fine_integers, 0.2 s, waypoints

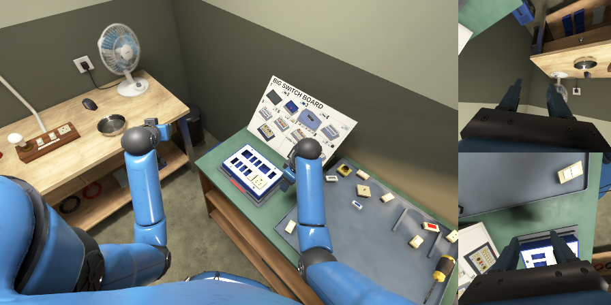R 527 -135 106, 3 2 -100, -80 61 -1, 62. L 542 358 289, 75 23 -62, -30 95 0, 50. Base. Camera 102 15 824, 58 13 -80, 21 -98 0
52746,-13501,10639,-13821,27873,47,6182,54247,35777,28913,-3410,22232,1618,5050,0,0,0

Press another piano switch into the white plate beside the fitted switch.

51466,-20053,10560,-13584,27928,-229,6182,54245,35820,28892,-3419,22233,1622,5050,6,0,1
